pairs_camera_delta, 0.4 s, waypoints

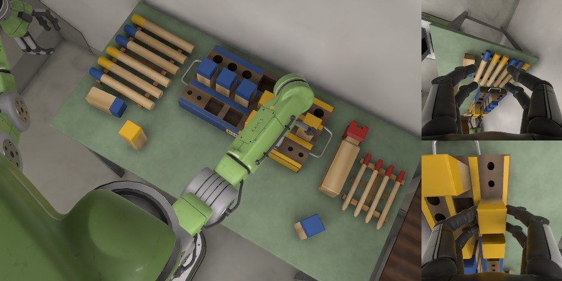R 194 -25 1140, 1 32 95, -52 81 -27, 42, tips 18 -28 146, 18 29 146, -18 29 146, -18 -28 146. L -466 -293 1124, 38 22 90, 17 -97 16, 52, tips 19 34 146, 18 -34 146, -18 -34 146, -18 34 146. Base. Camera 1199, -2 -31 -95

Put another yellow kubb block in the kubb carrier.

R: position x=+0 y=+0 z=+0 rotation rx=+0.6 ry=+0.0 rz=-0.1 grip=+9 thumb thumb_x=+0 thumb_y=-4 thumb_z=+0 index index_x=+0 index_y=+4 index_z=+0 middle middle_x=+0 middle_y=+4 middle_z=+0 ring ring_x=+0 ring_y=-4 ring_z=+0 | L: position x=+0 y=+0 z=+0 grip=-1 thumb thumb_x=+0 thumb_y=+0 thumb_z=+0 index index_x=+0 index_y=-1 index_z=+0 middle middle_x=+0 middle_y=-1 middle_z=+0 ring ring_x=+0 ring_y=+0 ring_z=+0 | base forward=+0 left=+0 turn_left=+0.0
